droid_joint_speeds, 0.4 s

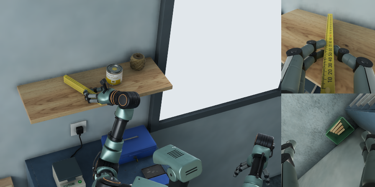R joints 53 0 56 0 -109 -90, 657 -237 1163, 0 0 -100, 0 100 0, 126, tips 0 -75 146, 12 74 147, -12 74 147. L joints 47 20 108 136 107 -62, 549 528 1488, 30 88 -38, 95 -32 0, 10, tips 0 16 144, 12 -12 146, -12 -12 146. Torso joints 944. Camera -861 -136 2812, 73 22 -65, 35 -94 7

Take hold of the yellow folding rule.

[0.00, 0.00, 0.01, 0.00, 0.00, 0.00, 0.00, 0.000, 0.000, 0.000, 0.000, 0.000, 0.000, 0.000, 0.000, 0.000, 0.30, -0.49, -0.36, -0.62, -0.23, 0.07, 1.00, 0.000, 0.000, 0.000, 0.000, 0.000, 0.000, 0.000, 0.000, 0.000, 0.000]
